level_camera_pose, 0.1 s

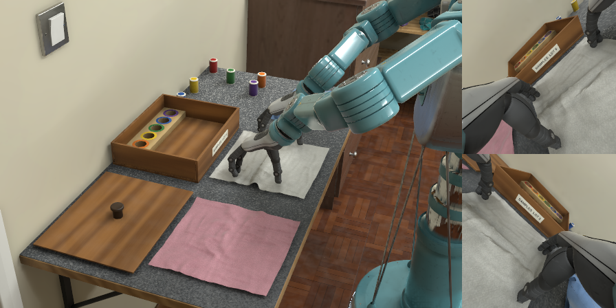R 143 820 1409, 1 100 -1, -93 2 36, 90, tips 15 -5 125, 21 99 125, 4 100 125. L 72 818 1225, 0 100 0, 94 0 -35, 90, tips 15 6 124, 21 -99 125, 4 -99 125. Base. Camera 845, 1 53 85, 100 -1 0
R536705602501600499407502536090t500500500i500500500m500500500 L518705556500600500594500465090t500500500i500500500m500500500 B500500500

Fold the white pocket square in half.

R536707602501600499407502536091 L518706556500600500594500465090t499500500i500500501m500499499
